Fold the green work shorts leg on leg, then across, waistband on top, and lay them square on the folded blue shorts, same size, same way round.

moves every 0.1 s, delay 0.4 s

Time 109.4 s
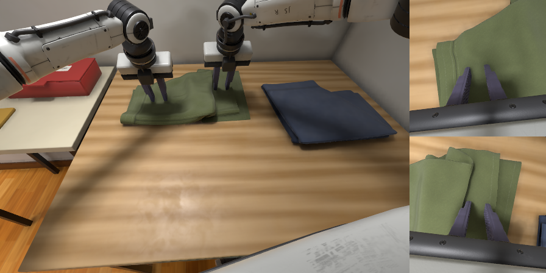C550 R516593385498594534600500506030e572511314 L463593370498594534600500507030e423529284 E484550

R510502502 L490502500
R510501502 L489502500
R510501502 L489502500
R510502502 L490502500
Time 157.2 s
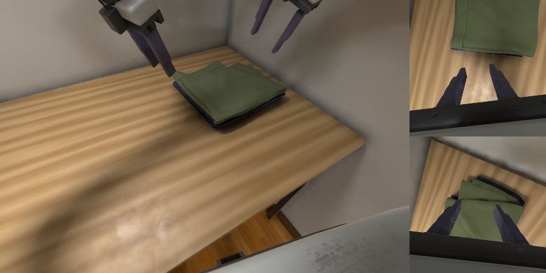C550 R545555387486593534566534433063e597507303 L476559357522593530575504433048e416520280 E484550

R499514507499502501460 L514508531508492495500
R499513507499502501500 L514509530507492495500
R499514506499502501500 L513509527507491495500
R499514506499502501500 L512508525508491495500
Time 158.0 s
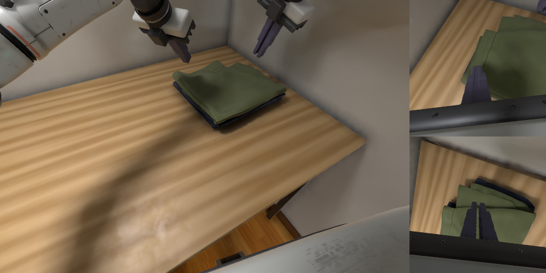C550 R545567393485594532561534428000e593511307 L489566384525580554590502456000e431527285 E484550

R500513504 L505514511
R500514503 L504516510
R500514503 L505517508
R500513502 L504516507
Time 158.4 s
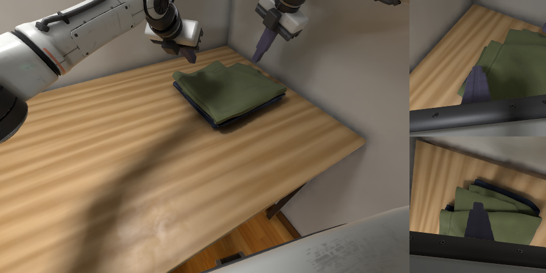C550 R545573395484594531559535427000e592514308 L492570391524574562593500464000e434531286 E484550

R500511502 L503514506
R500508501 L502510504
R500506500 L501508502
R500506500 L500507501
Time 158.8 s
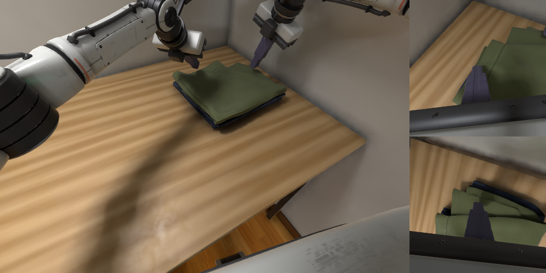C550 R545579397484594531559534427000e592517309 L494578395524574562593500464000e442534287 E484550

R500505500 L500505501
R500504500 L500504501
hold
R500502500 L500502500
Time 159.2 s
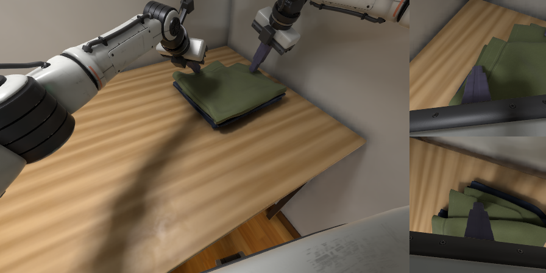C550 R544583397484594532559535427000e592518310 L495582397524574562593500464000e446536287 E484550

hold
L500502501
hold
L500502500
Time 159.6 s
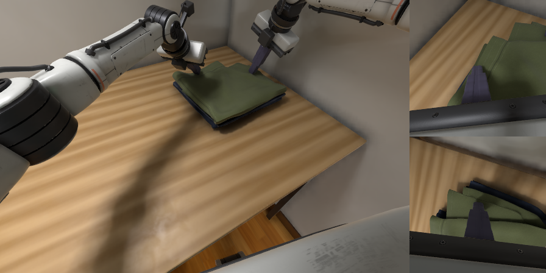C550 R544584397484594532559535427000e592519310 L495583397524574563593500464000e446537287 E484550

hold
hold
hold
R500501500
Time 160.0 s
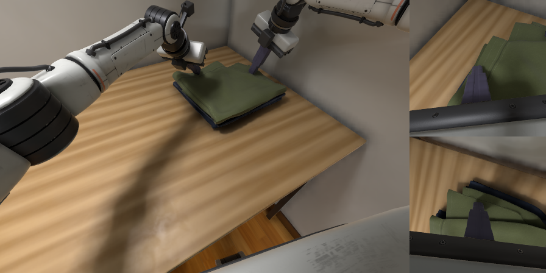C550 R544584397484594532559535427000e592519310 L495583397524574563593500464000e447537287 E484550

R501501500
R502501499
R504501498
R505500498
R504500498
R503501498
hold
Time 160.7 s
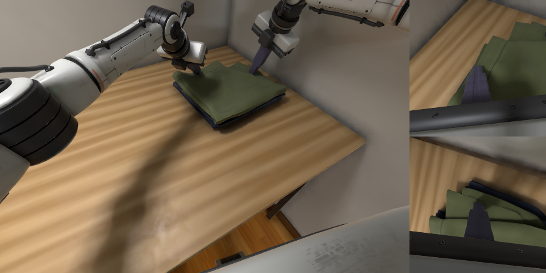C550 R545585397484594532559535427000e592519310 L495583397524574563593500464000e446537287 E484550

hold
hold
hold
R500502500
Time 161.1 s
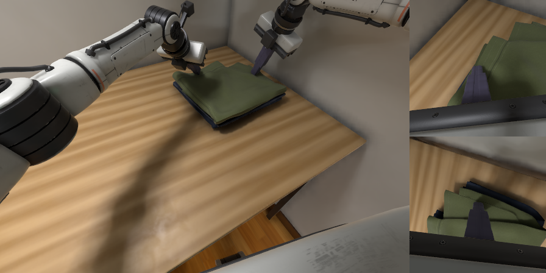C550 R547584396484594532559535427000e594519309 L495583397524574563593500464000e446537287 E484550

R501502500
R502501499
R504501498
R505501497
R504501497
R503501498
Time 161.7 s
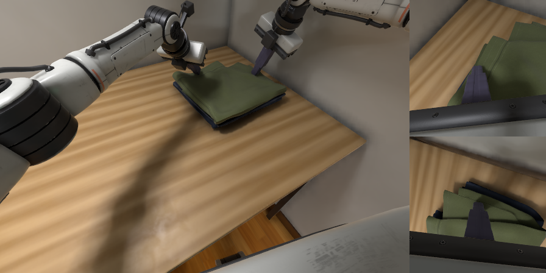C550 R547585396484594532559535427000e594519309 L495583397524574563593500464000e446537287 E484550

hold
hold
hold
R500502500
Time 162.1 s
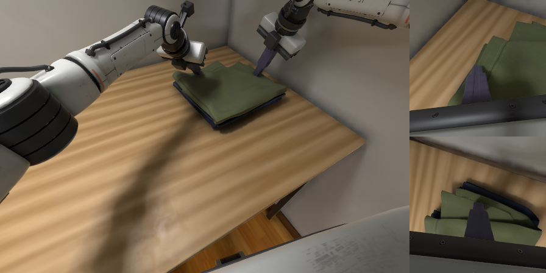C550 R548585394484593532559535427000e596519308 L495583397524574563593500464000e446537287 E484550

R500503500
R501503500
R502503499
R503503498
R504503497
R504503497
R504503497
R504503498
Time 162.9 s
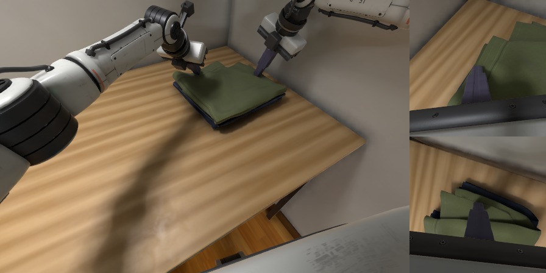C550 R549585394484593532559535427000e597519308 L495583397524574563593500464000e446537287 E484550

R504503498
hold
hold
hold
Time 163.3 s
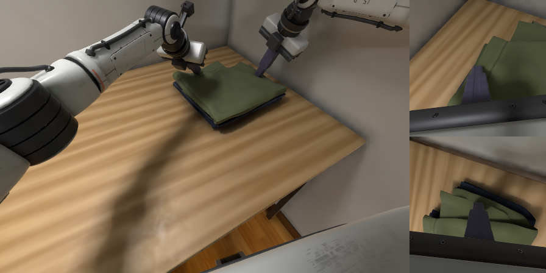C550 R550585393484593532559535427000e599519307 L495583397524574563593500464000e446537287 E484550

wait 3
R502502499
R503502499
R504503498
R505503497
R505503497
R506503497
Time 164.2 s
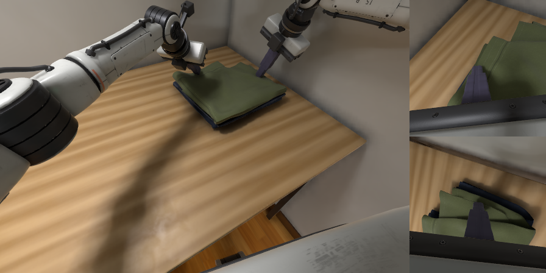C550 R550585393484593532559535427000e599519306 L495583397524574563593500464000e446537287 E484550

R506503497
R505503497
R504503498
R504503499
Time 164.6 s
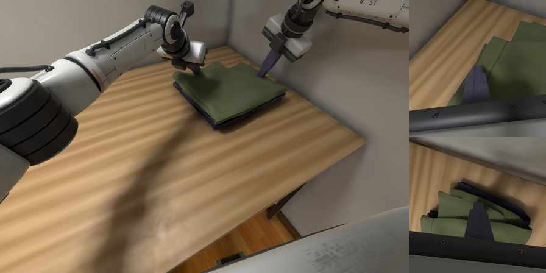C550 R552585392484593532559535427000e601520305 L495583397524574563593500464000e446537287 E484550

hold
hold
hold
hold
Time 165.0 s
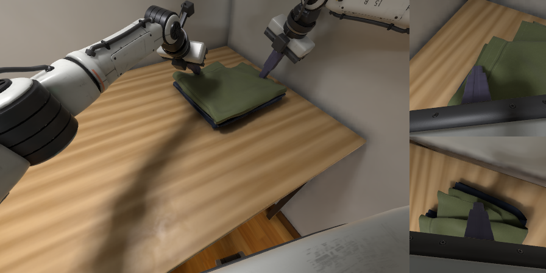C550 R553585391484593532559535427000e602520305 L495583397524574563593500464000e446537287 E484550

hold
R503503499
R503503498
R504503498
R504503497e501497499
R505503496
R505503496
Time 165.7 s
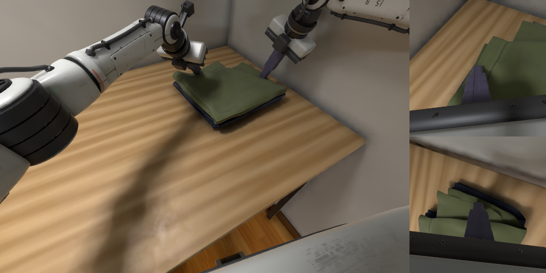C550 R553585390484593532559535427000e602520304 L495583397524574563593500464000e446537287 E484550

R506503496
R505503496
R504503496
R503503497
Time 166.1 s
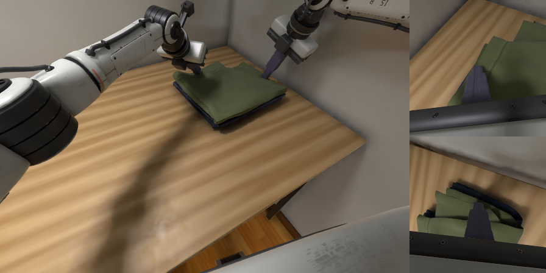C550 R555585389484593532559535427000e604519303 L495583397524574563593500464000e446537287 E484550

R503502497
R503501498
R502498499
R501495499
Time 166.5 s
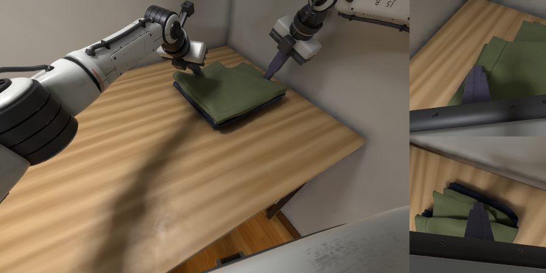C550 R556585388484593532559535427000e605519302 L495583397524574563593500464000e446537287 E484550

R500491499 L500502500
R499489500
R498489500
R499490500
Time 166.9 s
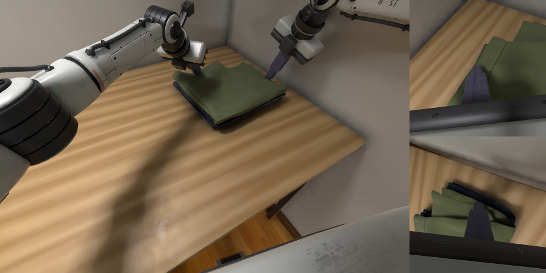C550 R557584387484594531559535427000e606519301 L495583397524574563593500464000e446537287 E484550

hold
hold
hold
hold
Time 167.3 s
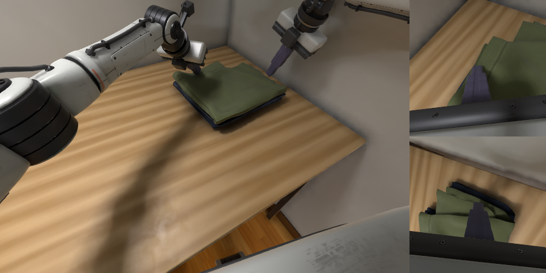C550 R556580387484594532559535427000e606518301 L495583397524574563593500464000e446537287 E484550

R499497500 L500500500
R499493499 L500497499
R498488497 L499492498
R498485496e500497500 L498488496e491491500
R498484495e500492498 L497485492499501501500
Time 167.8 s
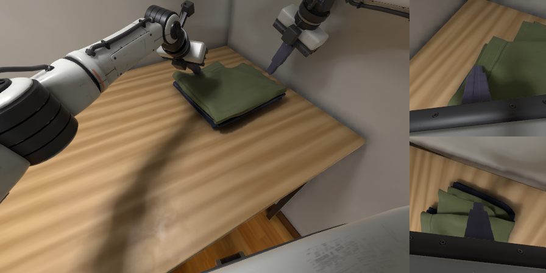C550 R557579387484594531559535427000e606517301 L495583397524574563593500464000e446537287 E484550

R498485494 L495483488497502501500
R498484494 L492479483496502501500
R498485493500499499540 L490477479496503501500
R497485491501498499540 L489478476496503501500
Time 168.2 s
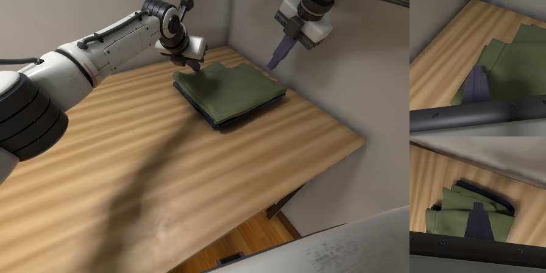C550 R556573385484594532559535427000e606516300 L494580395524574563593500464000e444535287 E484550

R497484490501498499540 L488481475496502502540
R498483489501498499540 L487483474496503502540
R498483488500498499540 L487486472495504502540
R497483487500498499540 L485488470494504503540e478487492
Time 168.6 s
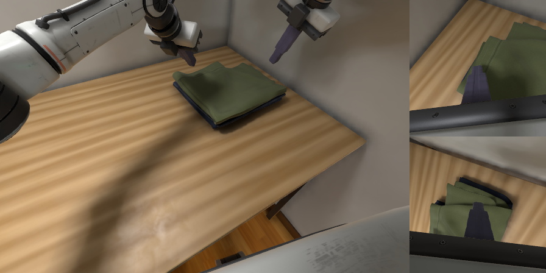C550 R555566382484594532560534428000e606513299 L491570387525578558592500460000e435530286 E484550

R497483486501498499540 L484488467494505503540
R497482485501498499540 L483488465494505503540
R497482485501498499531 L482489463494504503540
R497484486e503492494 L481490463494504503540
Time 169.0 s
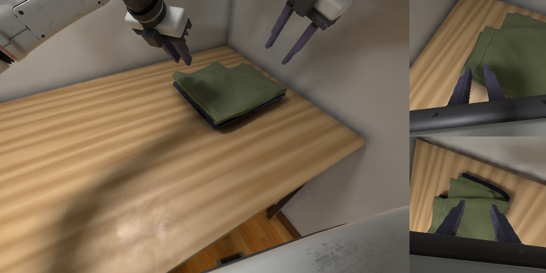C550 R554560378485593533562535430057e608511297 L486564377525581553590501457028e424526284 E484550

R497484487500499499500e502491494 L481490463494505503521
R497485487500498499500 L482491464494505503500
R497487487500498499500 L483492465494504504500
R498488488501498499500 L484492468494504504500
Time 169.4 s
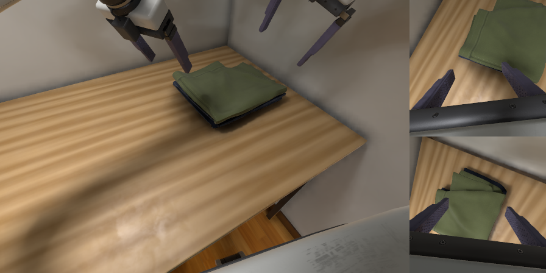C550 R552551371485593534565535433128e610508294 L477558360524587544587501450117e413522279 E484550

R498489490501498499500 L486493471493504503500
R499491492501498499500 L488495475493505503500
R499493493 L490496480494505503500
R500495495500498499500 L493497486495504503500
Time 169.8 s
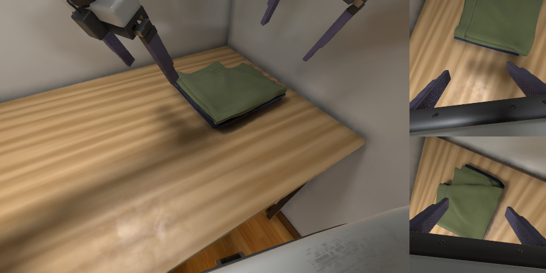C550 R551545365486593534567534435128e611506292 L469554344521591535583502445128e403519274 E484550

R499497497500498499500 L496498491495504503500
L498499496
hold
hold
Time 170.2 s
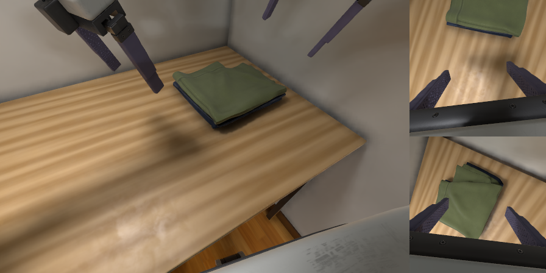C550 R550541361486592535569535437128e612505290 L464552334519595526579501439128e399517271 E484550

R500500500
hold
hold
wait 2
L500500500499500500500
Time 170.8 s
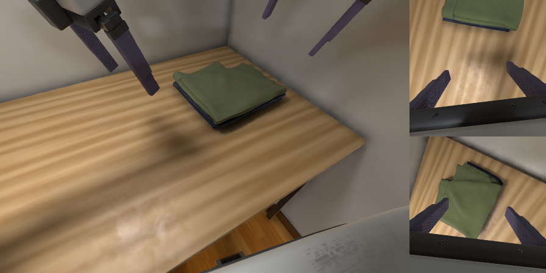C550 R550540361486593535571534438128e611504290 L463551333518596522577500437128e400516271 E484550

hold
hold
hold
hold
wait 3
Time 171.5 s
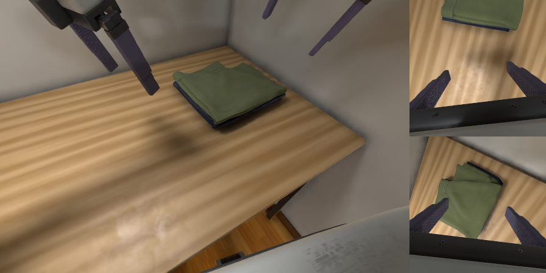C550 R550540361486593535571534438128e611504290 L463551333518596521577499437128e400516271 E484550

hold
hold
hold
hold
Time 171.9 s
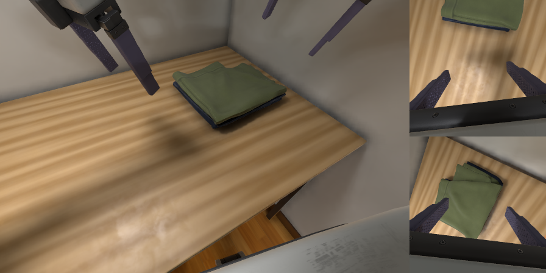C550 R550540361486593535571534438128e611504290 L463551333518596521577500437128e400516271 E484550

done
